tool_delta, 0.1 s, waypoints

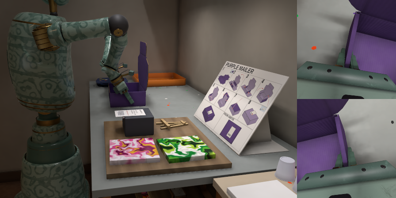R -91 386 1387, 51 85 9, 18 0 -98, 10. L -142 387 1632, 51 85 12, 19 3 -98, 11. Base. Camera 1237, 0 26 97, 100 -1 0

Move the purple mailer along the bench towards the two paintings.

R501497500500502499497 L502501502501503500497 B500501500
